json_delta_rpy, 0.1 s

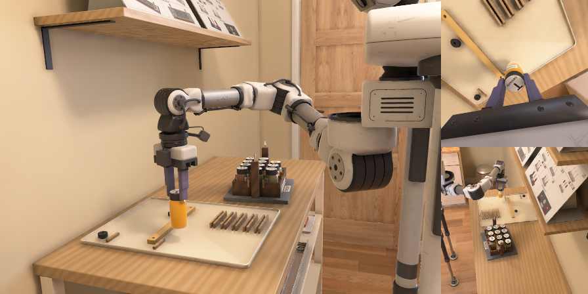R 659 29 140, 0 0 -100, -92 40 0, 38. Base. Camera 249 817 422, 34 -92 -19, -94 -34 -4

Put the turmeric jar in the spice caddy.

{"arm": {"position": {"x": 0.1, "y": -22.3, "z": 4.4}, "rotation": {"roll": 0.1, "pitch": -0.1, "yaw": -0.7}, "grip": 0.01}}
